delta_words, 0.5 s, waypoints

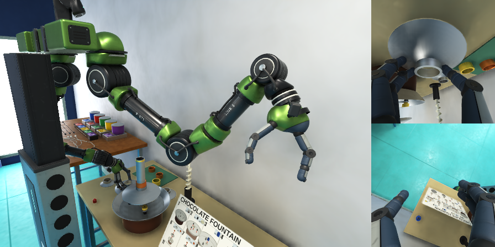R 207 217 421, -31 85 -42, -93 -19 32, 97, tips 0 -58 146, 12 56 147, -12 56 147. L -353 718 1145, 48 88 -4, 32 -13 94, 56, tips 0 24 147, 12 -59 147, -12 -40 148. Base. Camera 810, 1 28 96, 100 -2 0

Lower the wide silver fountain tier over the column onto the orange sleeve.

R right 0 open 1t500499500i500501500m500501500 L right 65 up 196 near 25 tipaway 4 ccw 5 tipright 3 close 14t500486496i500501500m500520497 B500500500
